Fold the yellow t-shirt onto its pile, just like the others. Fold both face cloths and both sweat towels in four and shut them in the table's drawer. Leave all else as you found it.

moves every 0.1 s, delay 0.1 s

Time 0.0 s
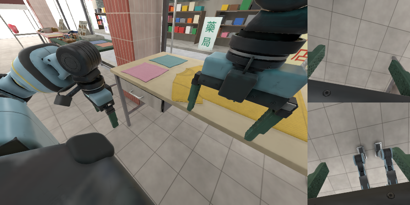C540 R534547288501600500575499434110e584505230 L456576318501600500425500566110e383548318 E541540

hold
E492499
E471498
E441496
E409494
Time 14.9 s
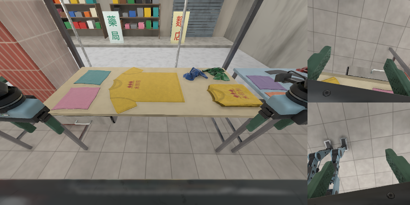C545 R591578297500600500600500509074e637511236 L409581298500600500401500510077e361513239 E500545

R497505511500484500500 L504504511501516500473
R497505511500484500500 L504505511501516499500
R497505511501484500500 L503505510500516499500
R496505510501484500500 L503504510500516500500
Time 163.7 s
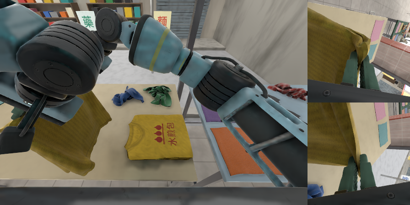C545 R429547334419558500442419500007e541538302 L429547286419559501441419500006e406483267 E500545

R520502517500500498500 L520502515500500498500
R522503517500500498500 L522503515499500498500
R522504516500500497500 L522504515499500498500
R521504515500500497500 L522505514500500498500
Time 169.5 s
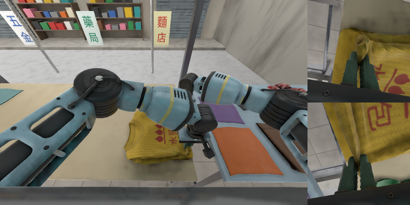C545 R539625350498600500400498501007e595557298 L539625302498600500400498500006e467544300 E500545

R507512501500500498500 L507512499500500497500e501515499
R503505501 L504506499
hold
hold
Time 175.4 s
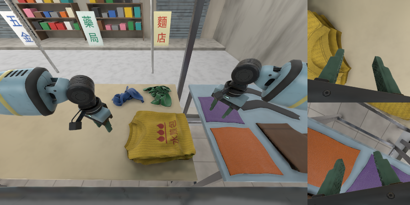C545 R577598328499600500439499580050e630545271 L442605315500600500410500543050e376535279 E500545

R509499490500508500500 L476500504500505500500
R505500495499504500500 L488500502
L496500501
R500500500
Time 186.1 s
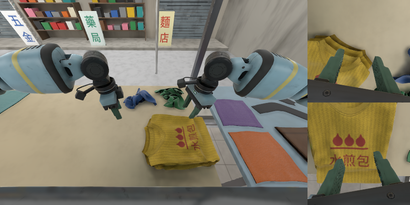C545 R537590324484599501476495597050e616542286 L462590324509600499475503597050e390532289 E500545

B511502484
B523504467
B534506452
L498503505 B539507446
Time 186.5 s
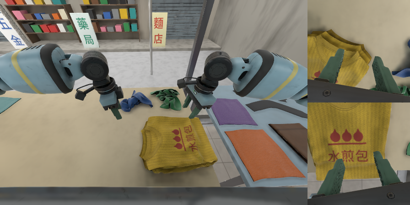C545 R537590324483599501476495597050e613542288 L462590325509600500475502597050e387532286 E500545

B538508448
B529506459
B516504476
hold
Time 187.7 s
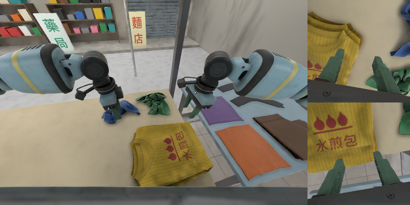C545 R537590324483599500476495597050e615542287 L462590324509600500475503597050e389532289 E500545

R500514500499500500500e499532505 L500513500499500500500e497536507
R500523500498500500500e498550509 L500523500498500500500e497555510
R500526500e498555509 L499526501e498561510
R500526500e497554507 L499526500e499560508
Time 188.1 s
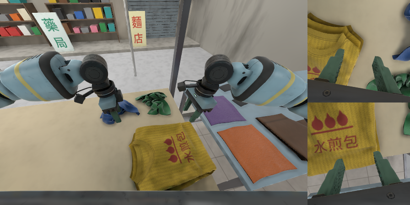C545 R537592320483599499476497597050e614548285 L462592320509600497475505597050e388539287 E500545

R500522500e497545506 L500521500e501549506
R501518500e497537506 L500518500501500500500e502542506
R501516500e496536506 L500516501e503541506
R500512500501500499500e494535507 L500512500501500500500e505540506
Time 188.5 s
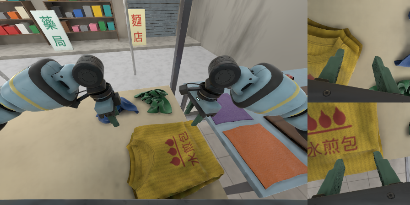C545 R537590314483599499476497597050e613557282 L462590315509600498475504597050e388551285 E500545

Re493524505 Le506529505
R500499500501500500500
L500499500
R500502500
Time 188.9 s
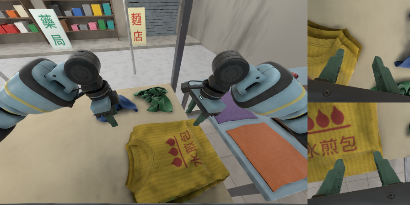C545 R537586312483599501476495597050e611562282 L462586313509600499475503597050e390558285 E500545

hold
L500501501
R498503505 L504503506501501500500
R496507513e498494504 L510507512501503499500e506495505
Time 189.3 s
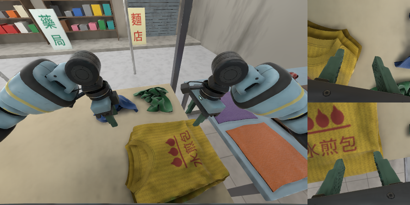C545 R537586313483599501476495597050e611562282 L462587313509600499475503597050e390558285 E500545

R495511522499501501500e494494506 L516511520501504498500e511496508
R494513529e488500508 L521513527502506497500e517502511
R492516532499501501500e484504510 L524516531503507496500
R491516533499501501500 L525516532503506496500
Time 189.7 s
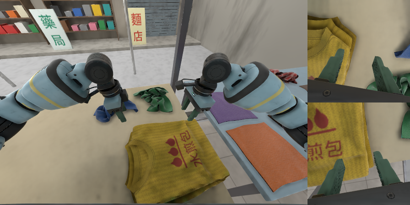C545 R534592324482598499477497597050e606561285 L471592324513599501484501599050e397558289 E500545

R492515533499501501500 L525516531503506496500
R492515533499501501500 L525516531503507496500
R492516533 L524516531503507496500
R492516533499501500500 L524516532503507496500
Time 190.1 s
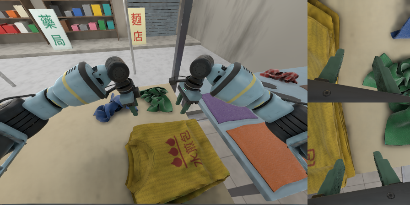C545 R531598337481598497478499598050e600562289 L480598336518598503492498600050e405560293 E500545

R492516533499501501500 L525516531503506496500
R492515532 L525515531503506496500
R493513527500501501500 L521513526503505497500
R494509521 L515510519502504497500
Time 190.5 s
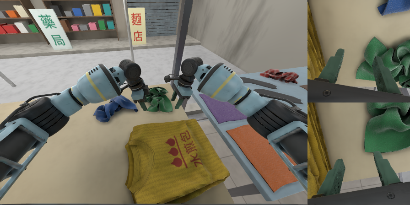C545 R527604351480598495479500598050e588563293 L490604350523597504502495600050e418562297 E500545

R497505512 L508506510
L503502504501501499500
R500500500500500500500
hold
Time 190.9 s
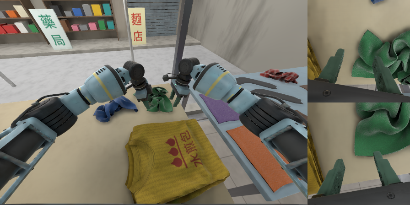C545 R526606355480598495479500598050e582562295 L494606354525597505505493600050e424563298 E500545

hold
R498505500501501500494 L501505503501499501494
R498511501503501501500 L502511505502499501500
R498517501504501501500 L503517507504499501500
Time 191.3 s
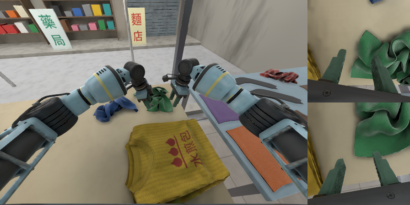C545 R526609355479598497480498598044e583564295 L494609355525597507504492600044e425564298 E500545

R497521502504501501500 L504521508505499501500
R497524501503501500500e502509496 L504522505503499500500
R498524501502500500500 L503522503502499500500
R499519500 L502518502
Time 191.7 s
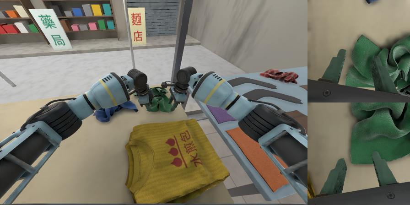C545 R525618356478598502481494598044e584568293 L495618357524596512503487599044e427568297 E500545

R499514499 L501514500
R499507500
L500502500
hold
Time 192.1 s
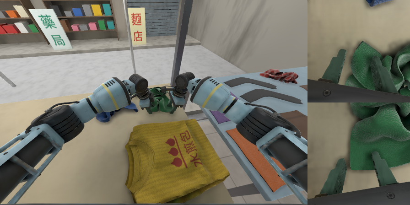C545 R524622356478598502481494598044e583570293 L496622357524596513503486599044e428570296 E500545

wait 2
R500501500 L501501500
R500503500 L501502500
R500504500 L501503500
R499504500 L501503500
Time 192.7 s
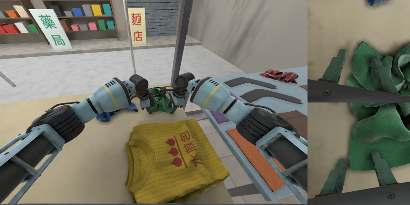C545 R524623356478598502481494598044e583571293 L496623357524596513503486599044e428570296 E500545

R499503500 L501503501
R499503500 L500503501
R499503500 L500503500
R499504500 L501503500
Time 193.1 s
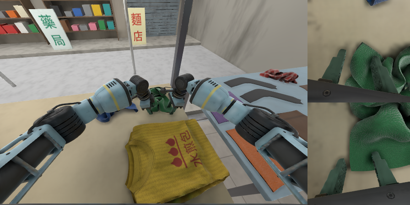C545 R524624356478598502481493598044e582571293 L496624358524596513503486599044e429570296 E500545

hold
hold
R499504500500500500480 L501503500500500500481
hold
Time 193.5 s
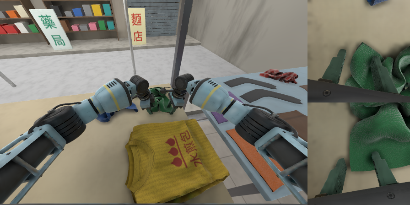C545 R524624356479598502481493598044e582571293 L496624358523596513503486599044e429570296 E500545

R500503500
L500502501
R500504500 L500502501500500500497
L500503501
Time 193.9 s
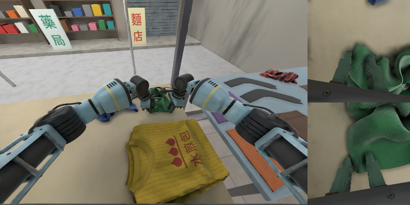C545 R524624356478598503481493598025e582571293 L496624358524596512503486599022e429571296 E500545

hold
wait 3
L500503501500500500503
hold
L500504500
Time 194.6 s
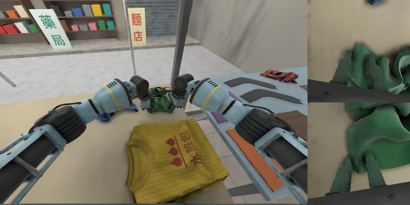C545 R524624356478598503481493598024e582571293 L496624358524596512503486599025e429571296 E500545

R500505499 L500504500500500500497
hold
R500504500
hold
L500503501
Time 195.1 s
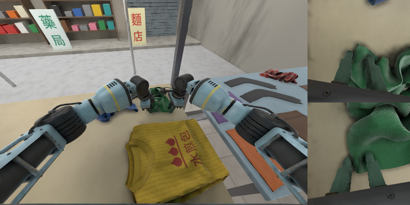C545 R524624357478598503481492598024e582571293 L496624358524596512503487599022e429571296 E500545

hold
L500503501500499500503
hold
L500503501500500500500
L500504501500500500497
hold
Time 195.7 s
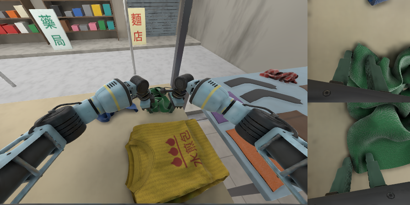C545 R524624357478598503481493598024e582571293 L496624358523596512503487599025e429571296 E500545

L500503501
hold
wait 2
L500504501500500500503
hold
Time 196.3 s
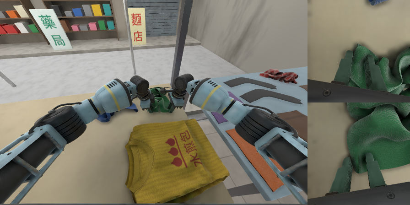C545 R524624357478598503481493598024e582571293 L496624358523596512503487599023e429571296 E500545

hold
hold
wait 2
R500505499499500500490 L500504500500500500490
R500504499499500500490 L500504500500500500490
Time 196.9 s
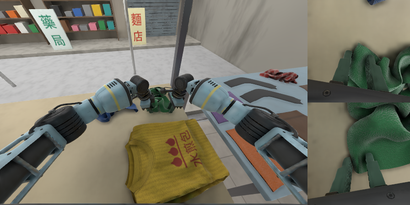C545 R524624357478598503481493598024e582571293 L496624358523596512503487599024e430571296 E500545

R500505499499500500491 L500503501500500500492
R500505500499500500493 L500503501500500500493
R501504499499500500493
R501505499
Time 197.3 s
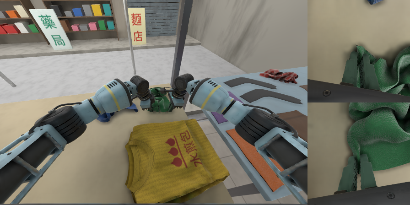C545 R524624357478598503481492598007e582571293 L497624358524596513503486599007e429571296 E500545

L500504500
R501504500
hold
hold
R500505500
hold
R501504500
hold
R501505500
hold
hold
hold
hold
hold
R501504500
hold
R501505500
hold
hold
hold
hold
hold
hold
hold
R501504500
hold
R501505500
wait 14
R501504500
hold
R501505500
hold
hold
hold
hold
hold
hold
hold
hold
R501497502500502500500 L498496501500499500500
R501487504501503499500 L497486502500498501500
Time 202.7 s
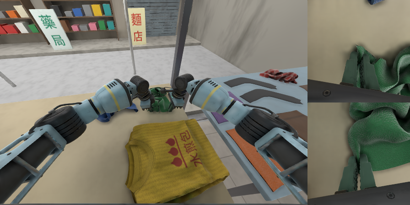C545 R524624356478598503481493598006e582571293 L497624358524596513503486599007e429571296 E500545

R501475506502503499490 L495474504501498502495
R500466506503504499500 L494466504503497502500
R501463505505505499500 L492463503504497502500
R501463504506505499500 L490463503504497502500
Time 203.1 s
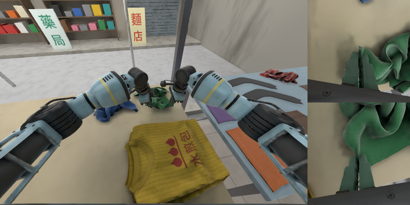C545 R524610359480598510487488598004e584566294 L494610359520596518499482598004e426564297 E500545

R502464504506505499500 L489464504505498502500
R501464503507505499500 L489464503506498502500
R501464502509506500500 L488464503507498502500e485481500
R502464501509506500500 L487465502507498501500
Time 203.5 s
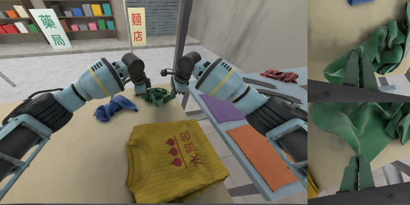C545 R525595360482596522495477597004e588560294 L489594361517595527497474596004e421557298 E500545

R502464502508506500500e508482501 L487465502507498501500
R501465502508506499500 L487465502507498501500
R501464502509506499500 L488464502507499502500
R501463501509505500500 L489463501507499502500
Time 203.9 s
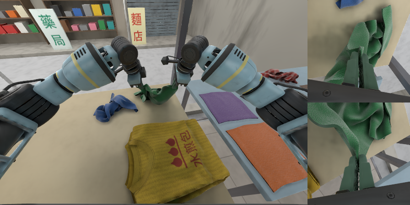C545 R525578361486592536503465593004e590552295 L483578361514592537495464593004e415550298 E500545

R501463501508504500500 L492463500507499501500
R501464500507503499500 L493464500507498501500
R500463500507502498500 L493464500506499502500e495479498
R501463499507501498500 L493463499506499502500
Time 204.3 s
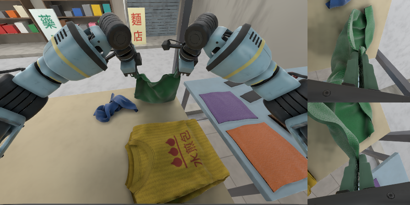C545 R526562361489588546507454589004e590545295 L480562361512588546494455589004e413542297 E500545

R501463497507501499500 L494463498507499501500
R501463497506501499500 L495464497507499501500
R501462497506501498500 L495462497507499502500
R501462496507501498500 L496462496507499502500
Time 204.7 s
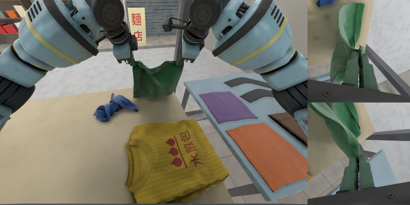C545 R526548360491584553507447585004e590539295 L477548360510584553494447585004e412536296 E500545

R501463495507501499500 L497463495507500501500
R501463495506500499500e498478498 L497463495506500501500
R500462495506500498500e498476496 L497462495506499502500e501476495
R501463495507501498500 L498463494506499502500e502477495
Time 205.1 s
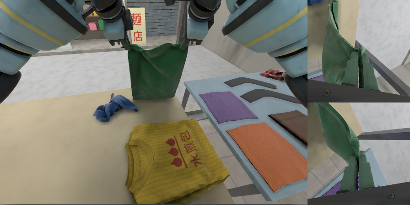C545 R527531358493579561506439579004e589530294 L476531358508579561495440580004e412528295 E500545

R501469495506501499500 L500469494506500501500
R501480496504500499500 L500480496504500501500
R500489499 L500489499
hold
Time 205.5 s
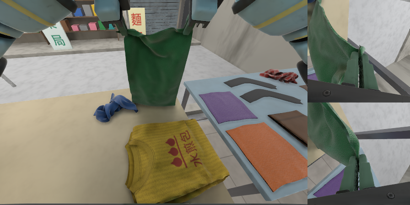C545 R527520356495574567505434575004e588523293 L476520356506575566495434575004e413521294 E500545

L500500500501500500500
L500500500
hold
hold
